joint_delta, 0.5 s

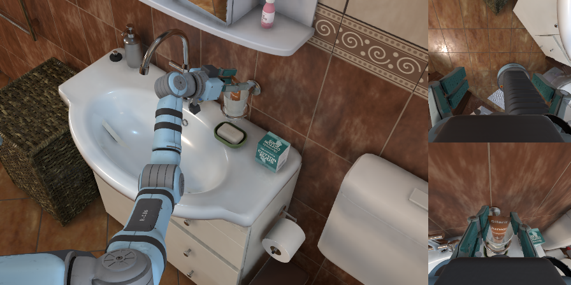R joints 60 12 52 138 68 -134, 642 -484 243, 48 -76 -43, -83 -55 6, 42. L joints 68 0 46 0 -114 0, 552 212 158, 0 0 -100, 0 -100 0, 120. Torso joints 401. Camera -225 -306 1069, 62 -9 -78, -11 -99 2

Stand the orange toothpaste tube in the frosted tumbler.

R493500490499491510491 L501500498500501500500
